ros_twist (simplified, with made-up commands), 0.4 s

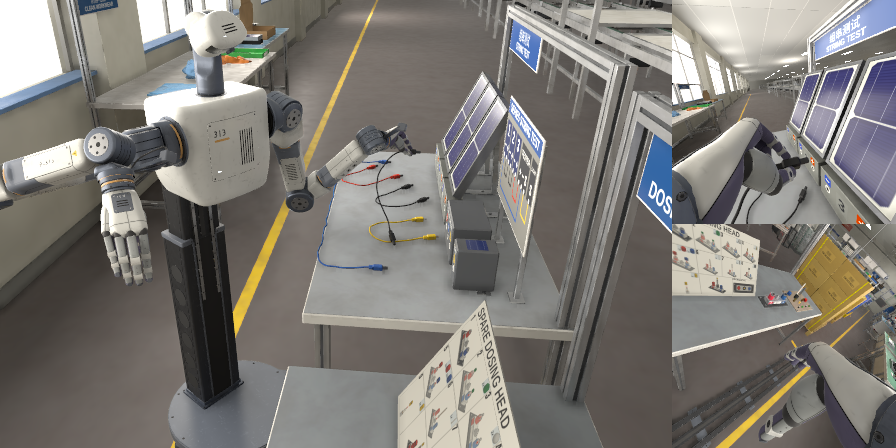R 363 -422 326, 0 0 -100, 91 -42 0, 96, tips 15 -12 123, 21 106 124, 4 106 125, -13 107 122, -28 104 102. L 245 643 246, 27 66 -71, 54 -71 -45, 4, tips 15 -32 124, 16 -57 126, 7 -45 63, -10 -43 56, -22 -42 51. Base. Camera 1236 -849 863, -59 67 -45, 75 66 0

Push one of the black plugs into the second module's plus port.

right_twist: {linear: {x: 0.000, y: 0.000, z: 0.000}, angular: {x: 0.00, y: 0.00, z: 0.00}}
right_gripper: {position: 0.096}
right_thumb: {thumb_x: 0.000, thumb_y: 0.000, thumb_z: 0.000}
right_index: {index_x: 0.000, index_y: 0.000, index_z: 0.000}
right_middle: {middle_x: 0.000, middle_y: 0.000, middle_z: 0.000}
right_ring: {ring_x: 0.000, ring_y: 0.000, ring_z: 0.000}
right_little: {little_x: 0.000, little_y: 0.000, little_z: 0.000}
left_twist: {linear: {x: -0.133, y: 0.188, z: -0.009}, angular: {x: -0.05, y: -0.05, z: 0.01}}
left_gripper: {position: 0.000}
left_thumb: {thumb_x: 0.000, thumb_y: 0.000, thumb_z: 0.000}
left_index: {index_x: 0.000, index_y: 0.000, index_z: 0.000}
left_middle: {middle_x: 0.000, middle_y: 0.000, middle_z: 0.000}
left_ring: {ring_x: 0.000, ring_y: 0.000, ring_z: 0.000}
left_little: {little_x: 0.000, little_y: 0.000, little_z: 0.000}
cmd_vel: {linear: {x: 0.000, y: 0.000}, angular: {z: 0.000}}
